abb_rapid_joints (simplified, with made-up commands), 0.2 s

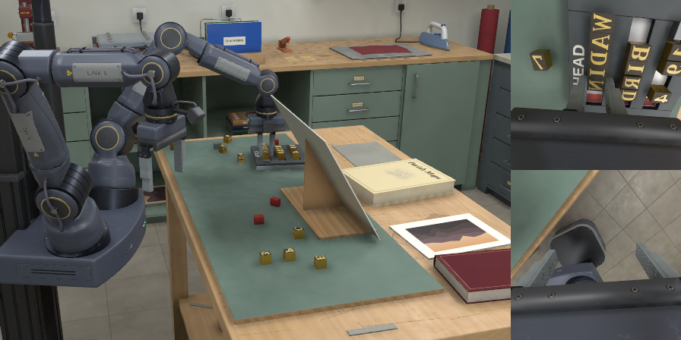R joints 1 -5 -4 90 -20 93 14, 341 -350 1094, -1 0 -100, -35 -94 0, 110. L joints 1 29 -14 83 -15 65 94, 504 342 909, -1 1 -100, 98 20 0, 23. Torso joints 435. Base. Camera 636 -1588 1587, -8 93 -36, 100 9 0
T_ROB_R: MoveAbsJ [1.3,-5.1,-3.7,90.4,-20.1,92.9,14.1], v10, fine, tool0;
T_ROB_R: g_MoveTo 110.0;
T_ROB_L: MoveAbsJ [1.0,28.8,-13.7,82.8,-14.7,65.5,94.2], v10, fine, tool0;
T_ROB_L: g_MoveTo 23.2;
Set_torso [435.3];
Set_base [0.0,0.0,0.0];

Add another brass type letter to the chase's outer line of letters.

T_ROB_L: MoveAbsJ [1.0,28.8,-13.7,82.7,-14.8,65.5,94.3], v10, fine, tool0;
T_ROB_L: g_MoveTo 38.2;
Set_base [0.0,0.1,0.0];
